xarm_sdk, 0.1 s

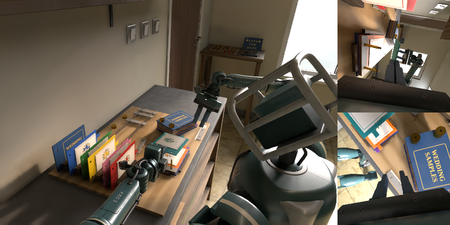R 447 -214 84, 7 45 -89, 99 -10 3, 30. L 398 63 105, 39 -90 -18, 3 -18 98, 1. Base. Camera -79 580 625, 59 -66 -47, -73 -68 4
right.set_servo_cartesian([447.0, -213.7, 84.3, 178.2, -26.9, 85.3])
right.set_gripper_position(230)
left.set_servo_cartesian([397.9, 63.4, 105.2, 100.4, -2.8, 22.6])
left.set_gripper_position(9)
base.move(0.0, 0.0, 0.0)

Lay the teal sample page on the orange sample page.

right.set_servo_cartesian([448.9, -225.3, 83.4, 178.8, -26.1, 94.2])
left.set_servo_cartesian([401.6, 60.2, 80.2, 100.8, -0.9, 22.9])
left.set_gripper_position(2)
base.move(-0.2, -0.2, 0.0)
